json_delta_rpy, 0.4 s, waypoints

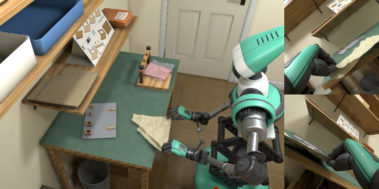R 475 34 38, 84 4 -55, 55 2 84, 0, tips 16 39 125, 23 49 125, 4 47 126, -12 47 122, -28 49 109. L 455 287 56, 73 -11 -67, -66 11 -74, 0, tips 14 -38 125, 21 -51 126, 4 -47 126, -13 -47 122, -28 -49 109. Base. Camera 360 1199 1286, 18 -72 -67, -97 -25 0

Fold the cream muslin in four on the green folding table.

{"right": {"position": {"x": -3.7, "y": -12.2, "z": 6.0}, "rotation": {"roll": -0.1, "pitch": 1.2, "yaw": 1.2}, "thumb": {"thumb_x": 1.7, "thumb_y": 21.3, "thumb_z": -8.4}, "index": {"index_x": -3.1, "index_y": -11.6, "index_z": -4.8}, "middle": {"middle_x": 0.2, "middle_y": -5.6, "middle_z": -3.3}, "ring": {"ring_x": 0.0, "ring_y": 0.7, "ring_z": 0.0}, "little": {"little_x": 0.1, "little_y": 0.0, "little_z": 0.0}}, "left": {"position": {"x": -0.1, "y": 0.2, "z": 0.1}, "thumb": {"thumb_x": 1.1, "thumb_y": -7.3, "thumb_z": -2.0}, "index": {"index_x": -0.2, "index_y": 5.2, "index_z": -1.5}, "middle": {"middle_x": 0.3, "middle_y": 2.5, "middle_z": -1.2}, "ring": {"ring_x": 0.0, "ring_y": -0.7, "ring_z": 0.0}, "little": {"little_x": 0.1, "little_y": 0.0, "little_z": 0.0}}, "base": {"forward": 0.0, "left": 0.1, "turn_left": 0.0}}
